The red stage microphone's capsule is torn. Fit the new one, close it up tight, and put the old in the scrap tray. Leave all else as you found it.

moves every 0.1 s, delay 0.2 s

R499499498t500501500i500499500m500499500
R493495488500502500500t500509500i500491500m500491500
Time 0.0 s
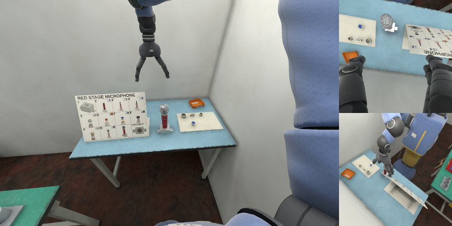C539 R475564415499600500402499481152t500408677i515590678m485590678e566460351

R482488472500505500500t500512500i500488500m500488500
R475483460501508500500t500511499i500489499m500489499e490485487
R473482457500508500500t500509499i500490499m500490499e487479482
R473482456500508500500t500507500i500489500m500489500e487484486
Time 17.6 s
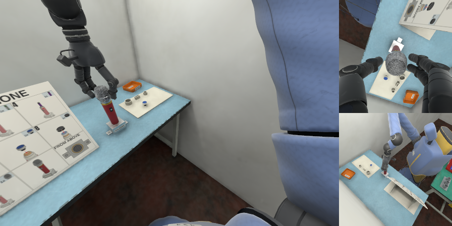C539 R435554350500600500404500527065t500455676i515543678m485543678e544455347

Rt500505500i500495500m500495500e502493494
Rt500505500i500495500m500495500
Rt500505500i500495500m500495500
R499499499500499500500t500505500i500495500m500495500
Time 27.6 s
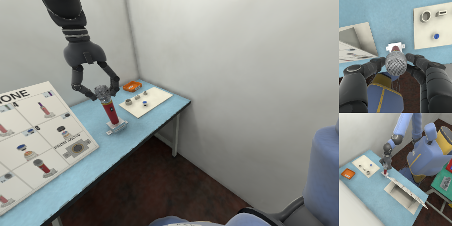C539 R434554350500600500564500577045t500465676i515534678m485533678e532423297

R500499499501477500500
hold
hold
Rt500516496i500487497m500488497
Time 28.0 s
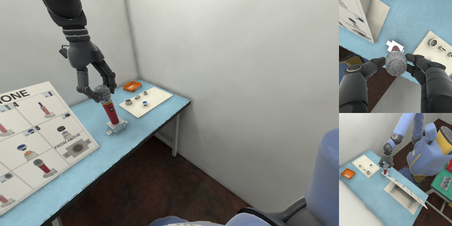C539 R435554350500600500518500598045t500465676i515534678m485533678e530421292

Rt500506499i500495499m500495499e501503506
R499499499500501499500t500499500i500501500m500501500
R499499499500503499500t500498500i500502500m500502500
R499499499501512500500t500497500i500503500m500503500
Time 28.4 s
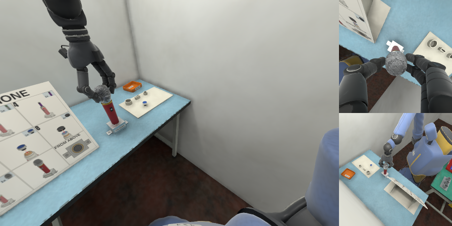C539 R435553350500600500519500598047t500465676i515534678m485533678e531422294

R499499499501524500500t500496500i500504500m500504500
R499499499500537500500t500492500i500508500m500508500
R499499499500547500500i500506500
R499500500501551500500t500496500
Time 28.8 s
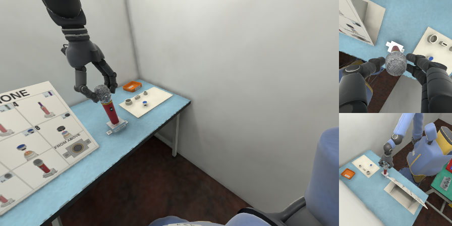C539 R434553350500600500543500590054t500461676i515538678m485537678e533423299

R499499500501551500500e507509522
R498499499500551500500
R499499498500552500500
R499500499500552500500e506511523
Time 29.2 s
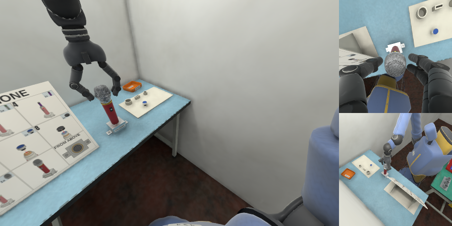C539 R434553350500600500593500536065t500455676i515543678m485543678e538427309

R499499500501552500500
R499498499501552500500
R500500498500551500500
R500500499500551500500e503513521
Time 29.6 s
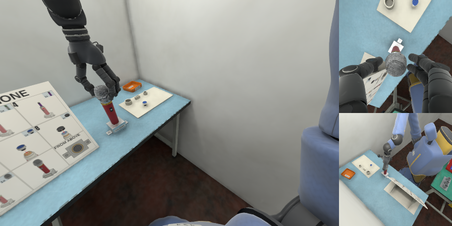C539 R434553350500600500592500460065t500455676i515543678m485543678e541432318

R500499500500552500500
R499499499500552499500
R500500499500551499500e501514518
R499499499500551500500
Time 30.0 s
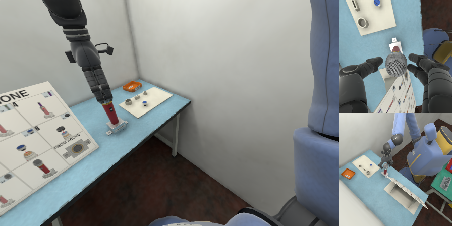C539 R435553350499600500538500407065t500455676i515543678m485543678e543438328

R500498498500552500500
R500499499500551500500e501513517
R500500499500549500500
R499499498500549499500
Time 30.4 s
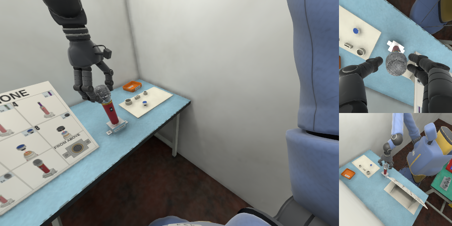C539 R435553350500600500463499407065t500455676i515543678m485543678e545443335

R500500498500549499500e498514515
R499500498500549500500
R499499497501549500500e500513513
R500499498500549500500
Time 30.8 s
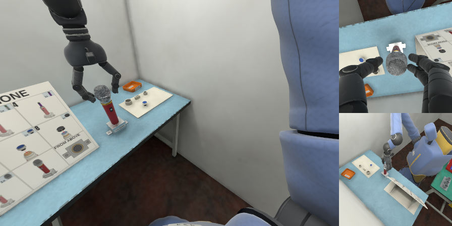C539 R435554350500600500410500456065t500455676i515543678m485543678e545449342

R499499498500549500500e499512512
R499499499500537500500
R499499499500517500500
hold
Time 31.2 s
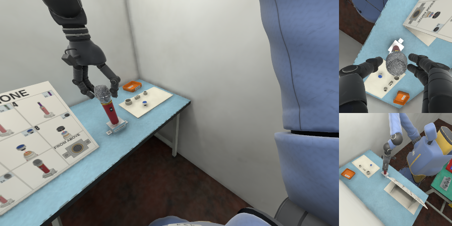C539 R435553350500600500403500526065t500455676i515543678m485543678e545454346

hold
Ri500499500m500499500
Rt500505500i500495500m500495500e498496496
Re498493493
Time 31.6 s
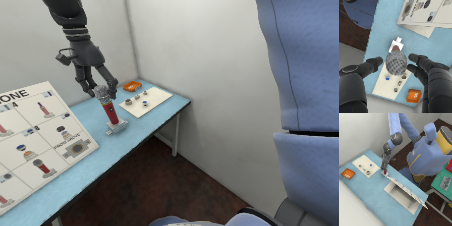C539 R435553350500600500406500533065t500455676i515543678m485543678e545454346

Ri500495500m500495500e499494494
Rt500504500i500495500m500495500
Rt500504500i500495500m500495500
R499500499500497500500t500504500i500495500m500495500
